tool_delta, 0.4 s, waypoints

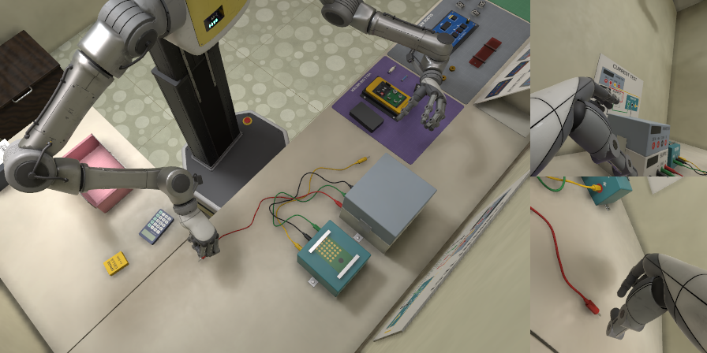R -268 1171 314, -27 89 -37, 77 -3 -63, 10, tips 17 32 122, 18 70 123, 7 47 80, -11 44 71. L 353 1067 665, -64 30 -71, -38 67 63, 104, tips 9 10 133, 25 -112 135, 6 -113 135, -11 -113 131. Camera 1234, -6 91 42, 100 7 0

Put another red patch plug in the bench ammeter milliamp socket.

R531496553501500501501t500500500i500500500r500500500 L500500500t500500500m500500500
